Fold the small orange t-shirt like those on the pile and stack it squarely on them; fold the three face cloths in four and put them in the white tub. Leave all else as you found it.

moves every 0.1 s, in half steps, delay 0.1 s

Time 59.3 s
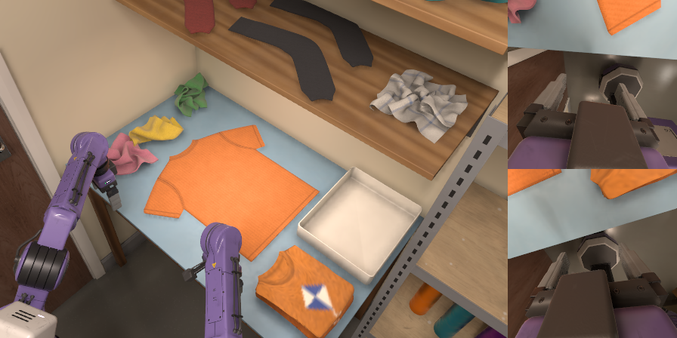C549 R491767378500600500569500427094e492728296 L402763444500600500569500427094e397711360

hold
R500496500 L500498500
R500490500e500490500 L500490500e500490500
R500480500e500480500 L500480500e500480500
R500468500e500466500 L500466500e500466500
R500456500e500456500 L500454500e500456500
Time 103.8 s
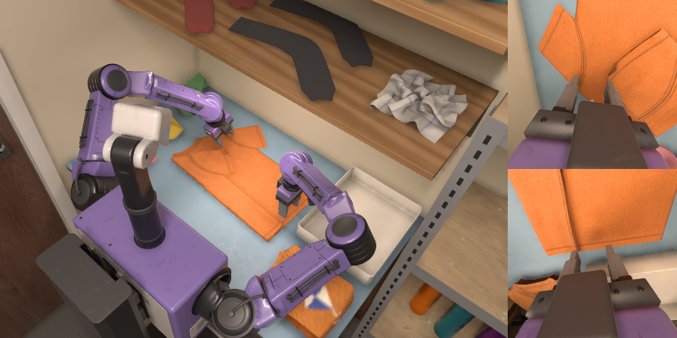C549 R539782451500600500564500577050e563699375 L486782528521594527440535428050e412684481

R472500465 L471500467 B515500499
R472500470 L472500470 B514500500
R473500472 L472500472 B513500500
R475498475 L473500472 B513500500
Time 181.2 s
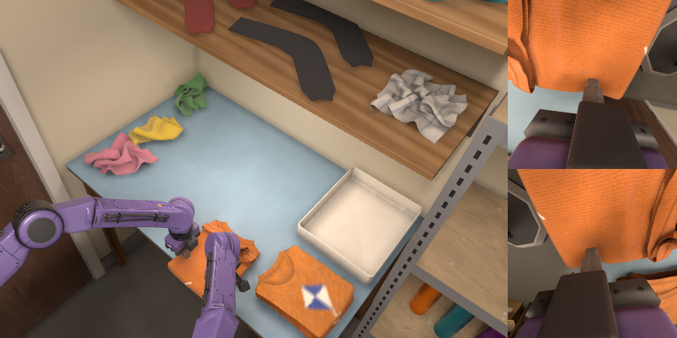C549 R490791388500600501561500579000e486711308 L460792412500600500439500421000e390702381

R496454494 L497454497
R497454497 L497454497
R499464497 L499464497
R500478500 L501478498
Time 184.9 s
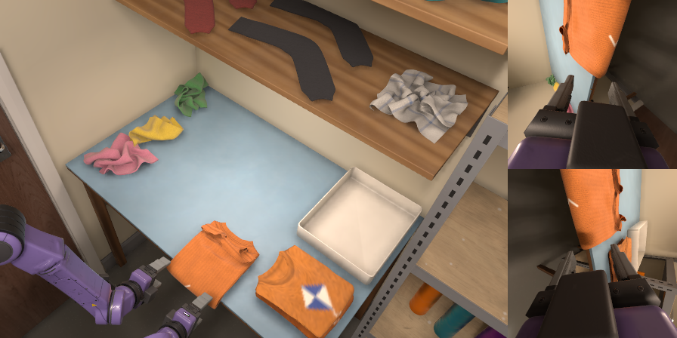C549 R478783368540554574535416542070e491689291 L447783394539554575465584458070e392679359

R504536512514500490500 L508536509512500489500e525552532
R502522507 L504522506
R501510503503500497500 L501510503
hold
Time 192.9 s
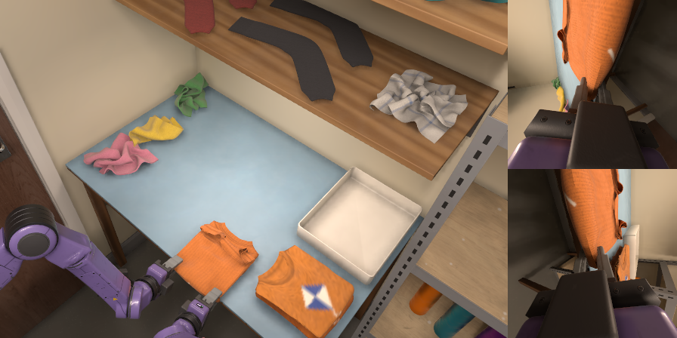C549 R486792382542546578530412536020e491699299 L456792407542547578470588463020e395691369

R500500500500500500490 L501500503501500498490
hold
hold
R500500500
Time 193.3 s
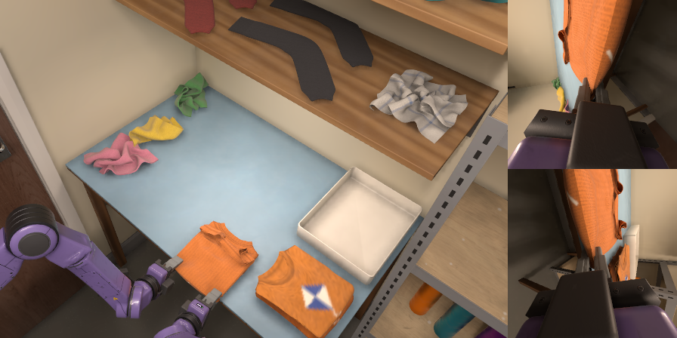C549 R486792382542546578530412536012e491699299 L456792407542546578470588464013e395691369

R500500500500500500494 L500500500500500500494
R500500500500500500494 L500500500500500500494
R500500500500500500495 L500500500500500500495
R500500500500500500495 L500500500500500500495
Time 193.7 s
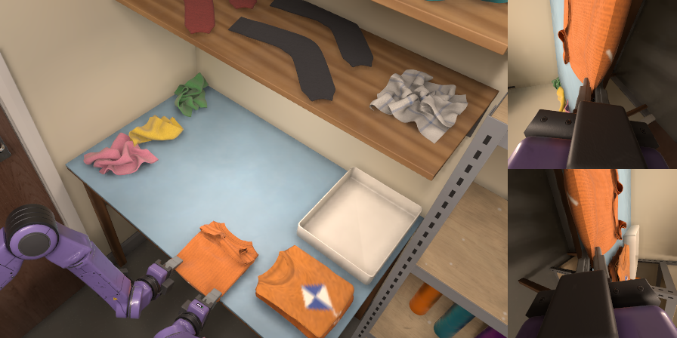C549 R486792382542546578530412536010e491699299 L456792407543546578470588464010e395691369

R500500500500500500495 L500500500500500500495
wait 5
R500498500 L499498502499500502500
R500492500497500501500 L499492502
R500482500 L502482501
R502470501497500503500 L502470501497500503500
R502460501497500503500 L502460501
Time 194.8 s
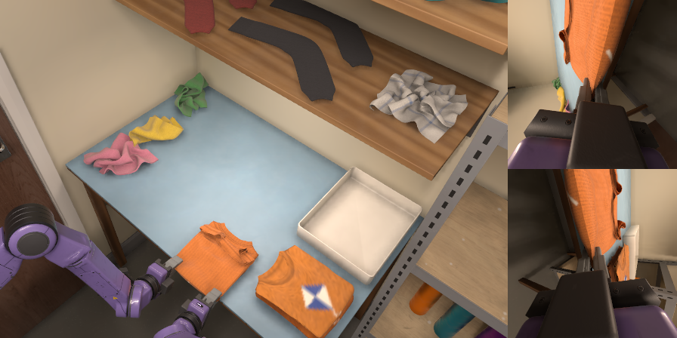C549 R486790382542547578530412537010e491696298 L456790407542547578470588464010e394690368

R502452501497500503500 L501452503496500505500e471462499
R502448501494500504500 L503450503494500504500
R503448503491500508500 L503448505494500506500
R505448504489502509500 L506446506491500508500
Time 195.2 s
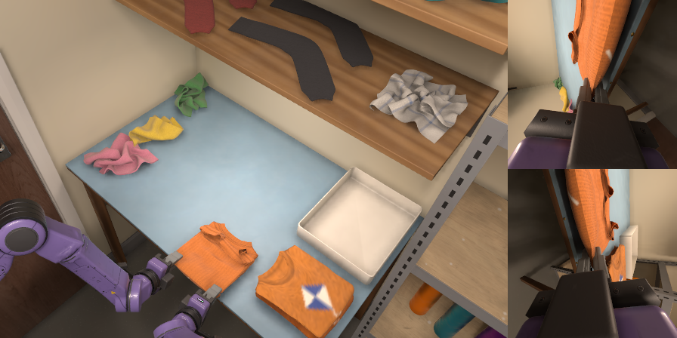C549 R487783383541549577532414539010e489689294 L457783408541550576468586461010e390683368

R506448506486502510500 L506448506489500509500
R508448507485500512500 L508448509488500511500
R509448509485500512500 L508448509488500511500
R509450509485500512500 L509448511488500511500
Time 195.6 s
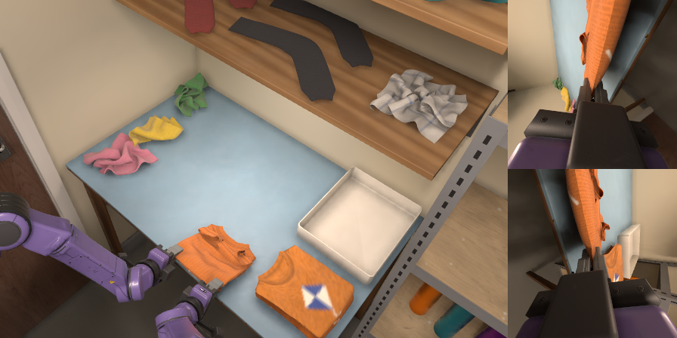C549 R488775384538557573537418545009e485681290 L458775409539556574464582457010e385677367

R509448511485500512500 L511448512489500509500
R511448512485500512500 L511448512489500509500
R511448512485500512500 L511448512489500509500e469482504
R511448512485500512500 L509448511488500511500e470486509
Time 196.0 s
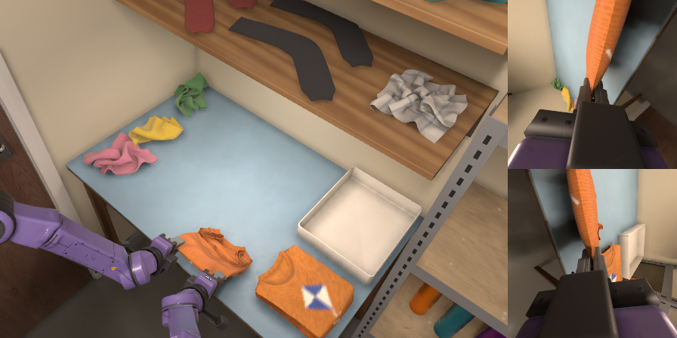C549 R489768385535565568542425551009e478673288 L459767411535562570459578452010e380673366

R511446512487500513500e424456500 L509448511488500511500e470490513
R508444513487500513500e454472491 L507448511488500511500
R508444513487500513500e508492477 L509448511488500511500
R507446511487500513500e551510468 L509448509488500511500
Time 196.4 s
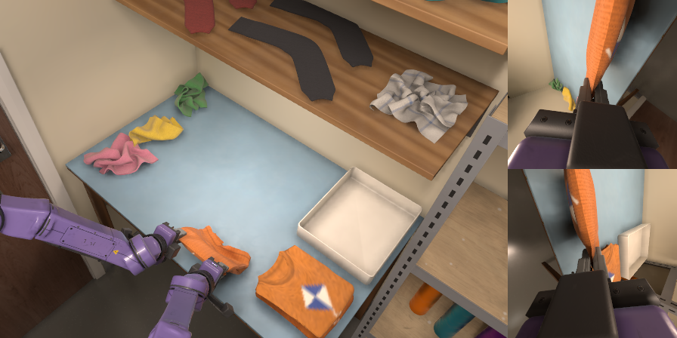C549 R491759387530572563546431556009e469668287 L460759412532568566455572447010e375672368

R506448508485500512500e570520467 L508448509488500511500
R506450506485500512500 L508448507489500509500
R506448506485500512500 L506448508489500509500
R504448506485498514500 L506448508489500509500
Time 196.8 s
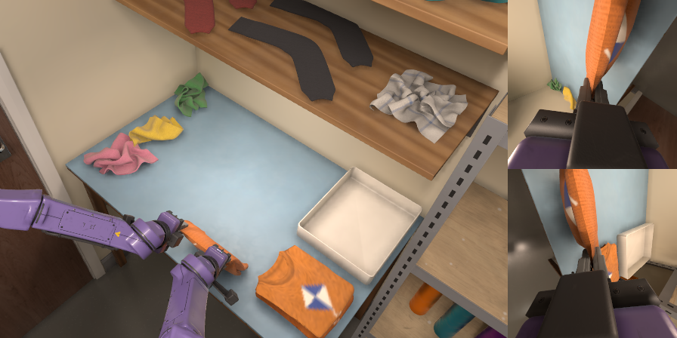C549 R492751389526578557551439561009e479671282 L462751414528574561452566443010e372672370

R504448506485498514500 L506448508488500511500
R506448506485500514500 L508448509488500511500
R506450506487500513500 L508448509488500511500
R506448506487500513500 L506448508488500511500
